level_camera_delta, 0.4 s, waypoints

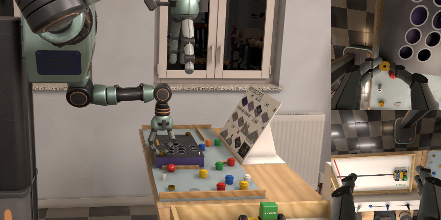R 40 115 923, 0 100 0, -12 0 99, 126, tips 0 -75 146, 12 74 147, -12 74 147. L -2 568 1681, 0 100 0, 98 0 21, 15, tips 0 16 145, 12 -16 146, -12 -17 146. Base. Camera 649, 1 23 97, 100 -2 0

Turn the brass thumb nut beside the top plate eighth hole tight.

R500500500500500500500 L499499500500465500509t500505500i500495500m500496500 B500500500
